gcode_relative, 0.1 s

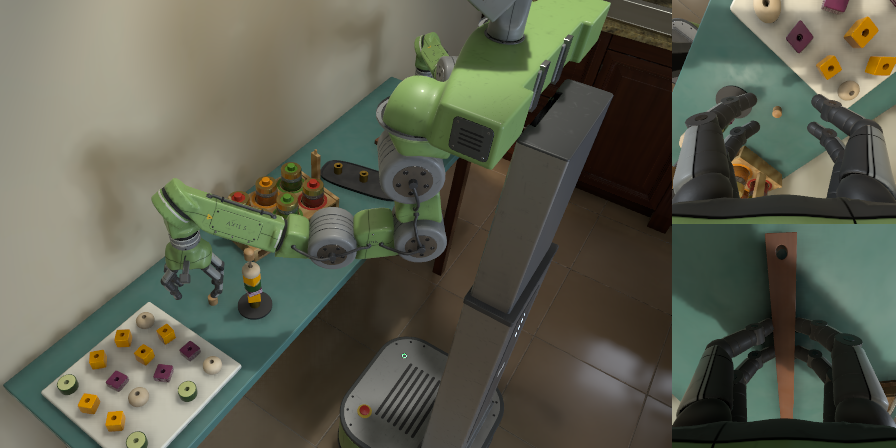R 454 -622 17, 0 -1 -100, -99 14 0, 18, tips 18 -16 146, 18 17 145, -18 17 145, -18 -16 146. L 434 440 140, 0 0 -100, 77 64 0, 60, tips 19 38 147, 18 -38 147, -18 -38 146, -18 38 147. Base. Camera -254 931 1131, 39 -59 -70, -82 -58 3

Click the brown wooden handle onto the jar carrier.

T1 G91 G1 X0.0 Y0.0 Z0.0 A0.0 B0.0 C0.0 S2.6
T1 M100 (thumb) -0.1 -4.4 4.4
T1 M100 (index) 0.0 5.6 6.3
T1 M100 (middle) 0.0 5.6 6.3
T1 M100 (ring) 0.0 -6.3 6.7
T2 G91 G1 X0.0 Y0.0 Z0.0 A0.0 B0.0 C0.0 S60.2
